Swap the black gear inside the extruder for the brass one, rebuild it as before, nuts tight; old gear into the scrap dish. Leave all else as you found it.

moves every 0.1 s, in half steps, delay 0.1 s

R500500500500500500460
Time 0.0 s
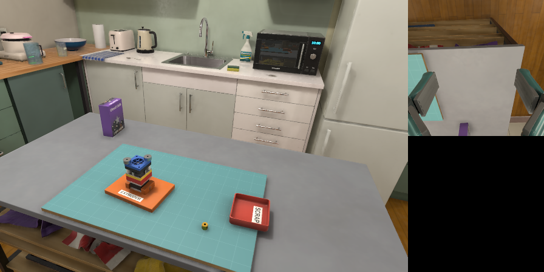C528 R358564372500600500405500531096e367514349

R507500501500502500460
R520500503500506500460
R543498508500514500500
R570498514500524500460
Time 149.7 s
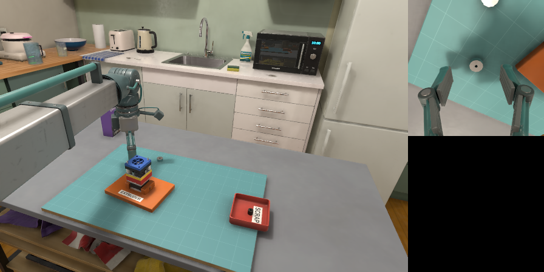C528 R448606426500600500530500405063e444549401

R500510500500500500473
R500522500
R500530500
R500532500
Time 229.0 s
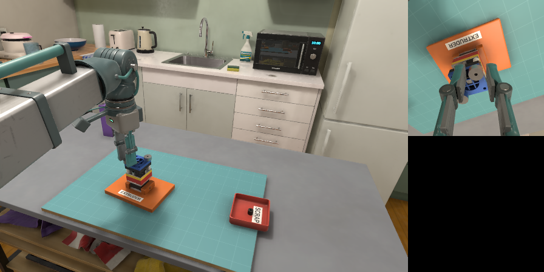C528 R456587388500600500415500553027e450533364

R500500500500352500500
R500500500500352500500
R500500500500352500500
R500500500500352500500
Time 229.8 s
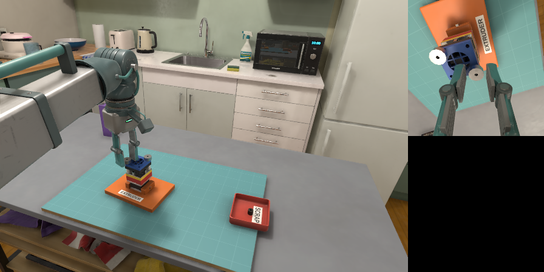C528 R456587388500600500453500412027e450533364

R500500500500360500500
R500500500500398500500
R500500500500442500500
hold
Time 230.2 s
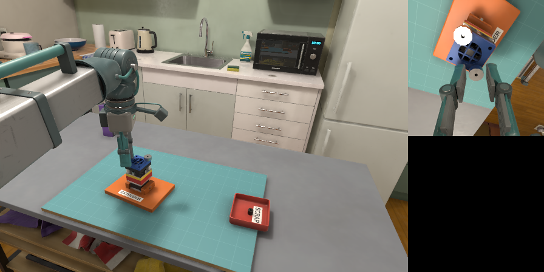C528 R456587388500600500517500401027e450533364

hold
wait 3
R500500500500500500482
hold
hold
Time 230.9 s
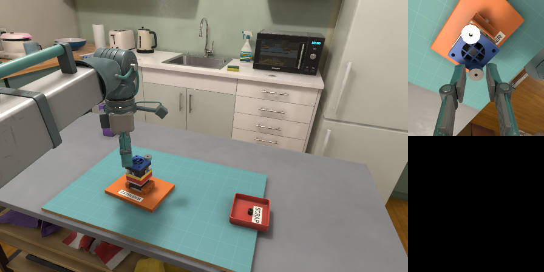C528 R456587388500600500527500404027e450533364

hold
hold
hold
hold
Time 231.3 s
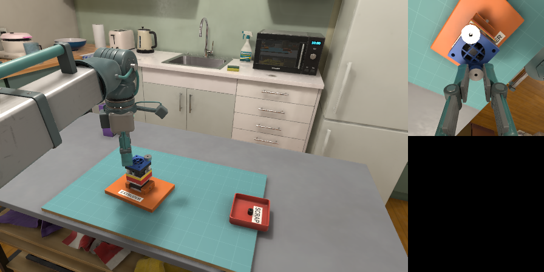C528 R456587388500600500527500404018e450533364

hold
R500500500500524500500
R500500500500568500500
R500500500500610500500
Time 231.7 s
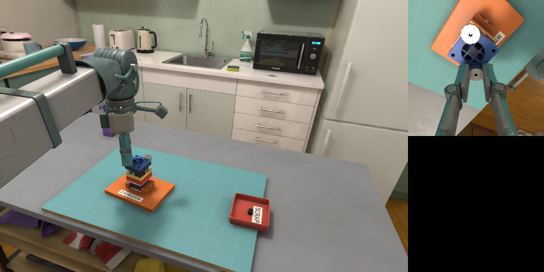C528 R456587388500600500521500402018e450533364

R500500500501636499500
R500500500501646499500
R500500500500650500500
R500500500500650500500
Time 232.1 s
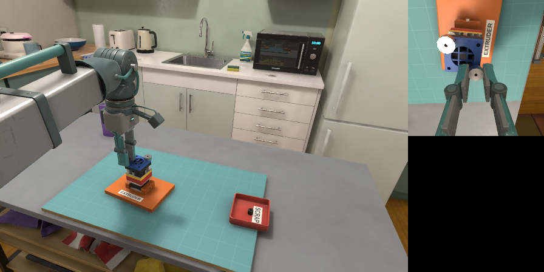C528 R456587388500600500450500413018e450533364

R500500500500650500500
R500500500500650500500
R500500500500650500500
R500500500500650500500
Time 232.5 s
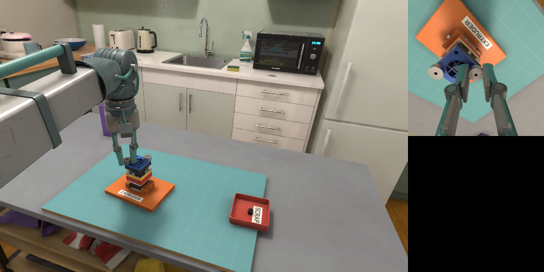C528 R456587388500600500405500468018e450533364

R501500501500650500500
R501500501500652500500
R501500501500652500500
R501500501500652500500
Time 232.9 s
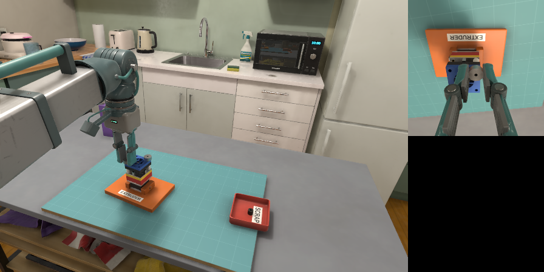C528 R456587388500600500413500549018e450533364

R501500501500650500500
R501500501500650500500
R501500501500650500500
R501500501500650500500
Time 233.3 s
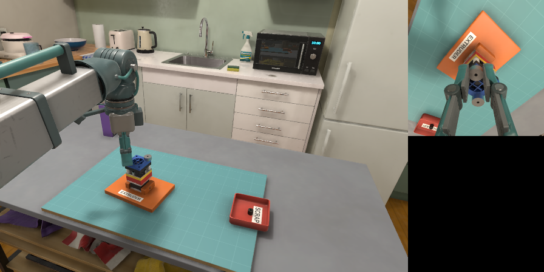C528 R456587388500600500478500598018e450533364

R501500501499652499500
R500500500500482500500
hold
hold
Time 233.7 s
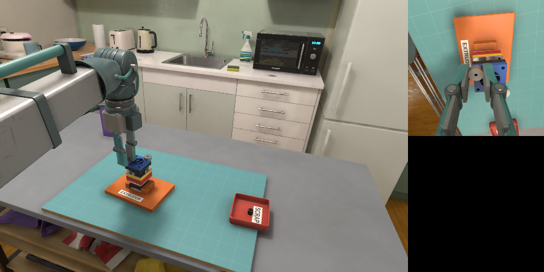C528 R456587388500600500543500590018e450533364

hold
hold
R500500500500518500500
R500500500500548500500
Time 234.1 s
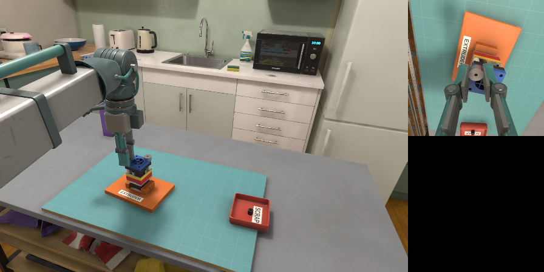C528 R456587388500600500513500599018e450533364

R500500500500572500500
R500500500500576500500
R500500500500558500500
hold
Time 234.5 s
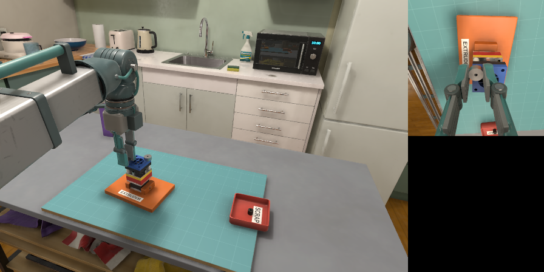C528 R456587388500600500546500589018e450533364

hold
hold
hold
hold
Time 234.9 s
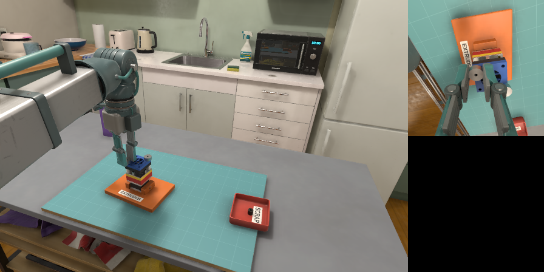C528 R456587388500600500554500584018e450533364

R500500500500502500527
R500498500
R500488500
R500476500
R500458500500496500500
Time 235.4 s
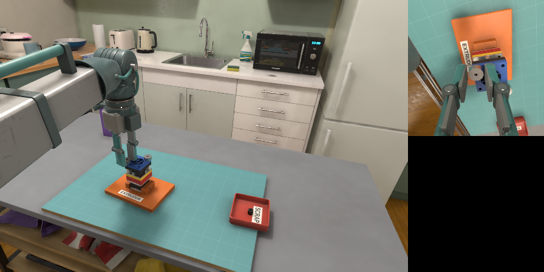C528 R456586388500600500554500584034e450531364

R500442494500488500500
R494426472500466500500
R486418445500448500500
R480430425500440500500
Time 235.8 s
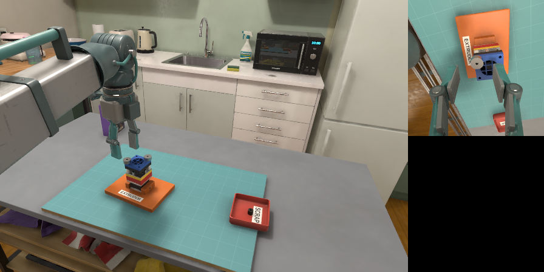C528 R456576386500600500545500589045e450522360

R479448418500442500500
R482468430500454500500
R486480448500466500500
R492490468
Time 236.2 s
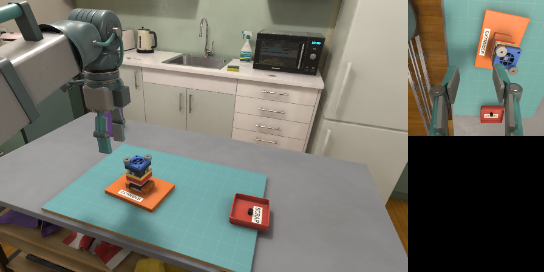C528 R453568375500600500519500598045e447517351

hold
hold
R500500500
hold
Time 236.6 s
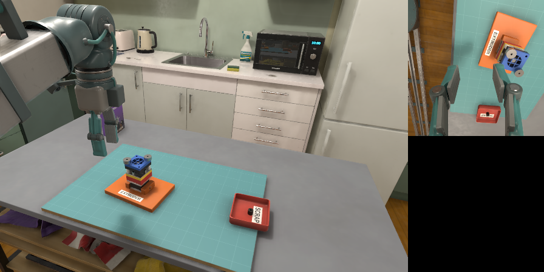C528 R452567371500600500511500599045e446516347

hold
hold
hold
hold
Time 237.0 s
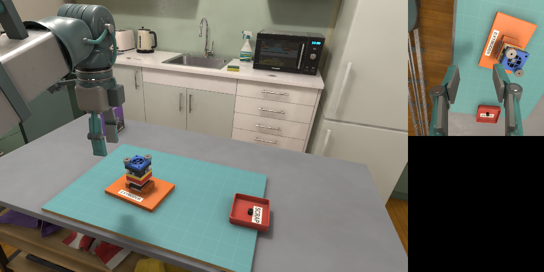C528 R452567371500600500511500599045e446516347

hold
hold
hold
hold
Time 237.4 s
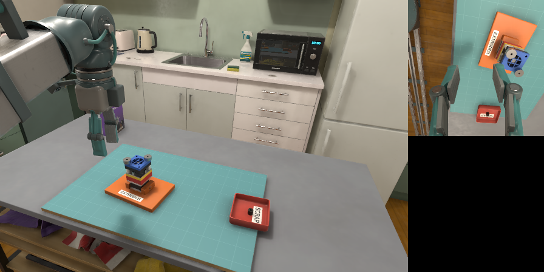C528 R452567371500600500511500599045e446516347

done
